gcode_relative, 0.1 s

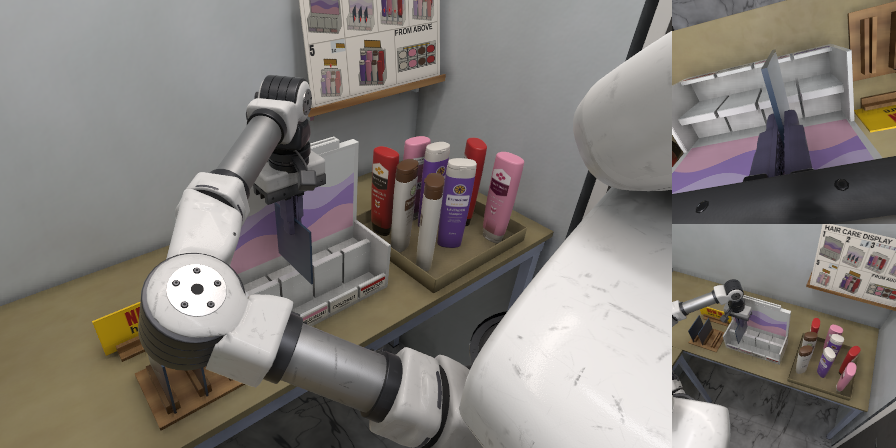R 694 -98 232, 1 -1 -100, 19 98 0, 4. Base. Camera 181 352 701, 56 -61 -57, -74 -68 0

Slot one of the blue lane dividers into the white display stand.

G91 G1 X-3.2 Y-24.0 Z-1.1 A0.0 B0.0 C0.0 S4.8
